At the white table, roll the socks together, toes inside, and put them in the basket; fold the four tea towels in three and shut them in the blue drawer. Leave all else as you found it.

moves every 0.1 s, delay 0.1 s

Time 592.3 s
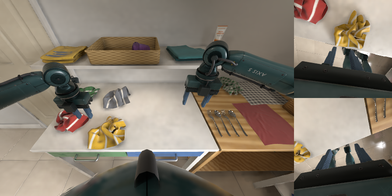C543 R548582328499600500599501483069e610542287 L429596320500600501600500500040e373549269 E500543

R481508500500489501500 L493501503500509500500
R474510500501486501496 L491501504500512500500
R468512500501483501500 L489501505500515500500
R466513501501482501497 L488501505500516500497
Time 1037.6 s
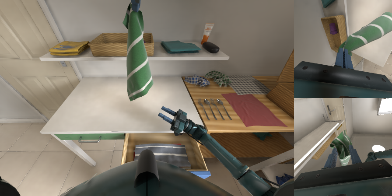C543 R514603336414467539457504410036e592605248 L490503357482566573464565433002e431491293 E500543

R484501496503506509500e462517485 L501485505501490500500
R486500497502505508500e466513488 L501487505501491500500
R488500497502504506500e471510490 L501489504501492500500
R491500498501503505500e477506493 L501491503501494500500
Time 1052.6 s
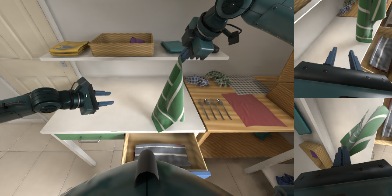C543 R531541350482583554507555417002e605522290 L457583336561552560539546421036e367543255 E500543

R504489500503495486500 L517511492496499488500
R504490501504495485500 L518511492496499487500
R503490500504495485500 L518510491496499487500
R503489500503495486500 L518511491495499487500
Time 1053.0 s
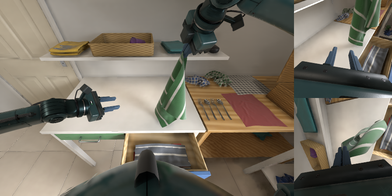C543 R532537350495582557525557421002e601517291 L464587333569543558548534419036e367547256 E500543

R503489500503495486500 L518511491496499488500
R504489500503495486500 L517511492496499488500
R504490500504495485500e493486499 L518511491496499487500
R503490500504495486500 L517510492496499487500
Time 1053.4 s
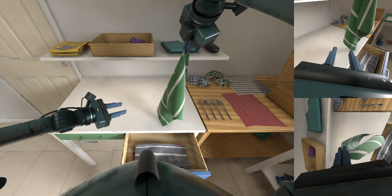C543 R534532350508579561542553426002e598512292 L472592329575534557554519418036e369556257 E500543

R503490500503495487500 L516510492496499489500
R503491500502495488500 L515509493496499490500
R502493500502496490500 L512507494497499491500
R502495500502498492500 L509506496498499493500
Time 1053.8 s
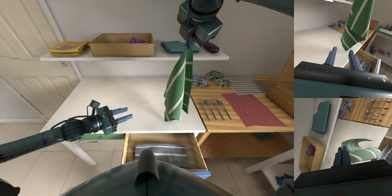C543 R535528350517574566556547432002e595507292 L478596326579525556557505418036e373568254 E500543

R501496500502499495500 L506504497499499496500
R500497500501499497500 L504503498499500498500
L502501499499500499500
hold
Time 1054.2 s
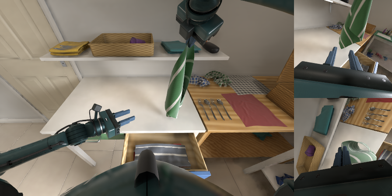C543 R535527350521571567561545434002e594506292 L481597325580521557558500418036e375575252 E500543

hold
hold
hold
hold
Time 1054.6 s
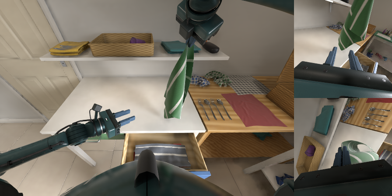C543 R535527350521571567561545434002e594506292 L481597325579521557558500419036e375575252 E500543

hold
hold
hold
hold
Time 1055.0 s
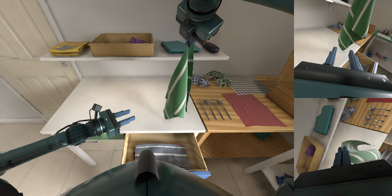C543 R535527350521571567560545434002e594506292 L481597325579521557558500419036e375575252 E500543

hold
hold
hold
hold
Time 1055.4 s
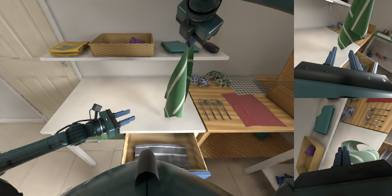C543 R535527350521571567560545434002e594506292 L481597325579521557558500419036e375575252 E500543

hold
hold
hold
hold
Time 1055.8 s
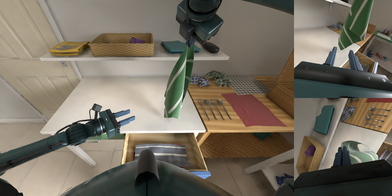C543 R535527350521571567560545434002e594506292 L481597325579521557558500419036e375575252 E500543

hold
hold
hold
hold
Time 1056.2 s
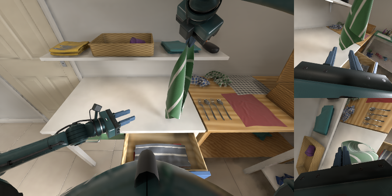C543 R535527350521571567560545434002e594506292 L481597325579521557558500419036e375575252 E500543

hold
hold
hold
hold
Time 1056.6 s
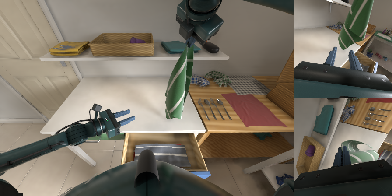C543 R535527350521571567560545434002e594506292 L481597325579521557558500419036e375575252 E500543

hold
hold
hold
hold
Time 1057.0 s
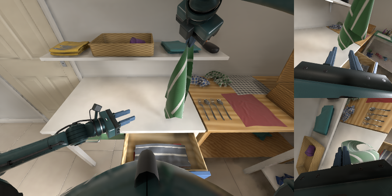C543 R535527350521571567560545434002e594506292 L481597325579521557558500419036e375575252 E500543

hold
hold
hold
hold
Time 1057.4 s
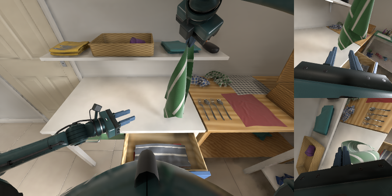C543 R535527350521571567560545434002e594506292 L481597325579521557558500419036e375575252 E500543

hold
hold
hold
hold
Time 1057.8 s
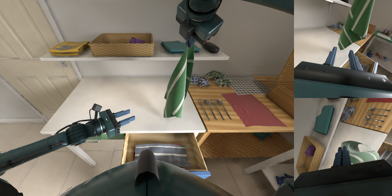C543 R535527350521571567560545434002e594506292 L481597325579521557558500419036e375575252 E500543

hold
hold
hold
hold
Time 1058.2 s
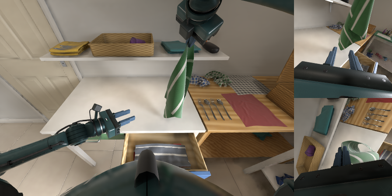C543 R535527350521571567560545434002e594506292 L481597325579521557558500419036e375575252 E500543

hold
hold
hold
hold
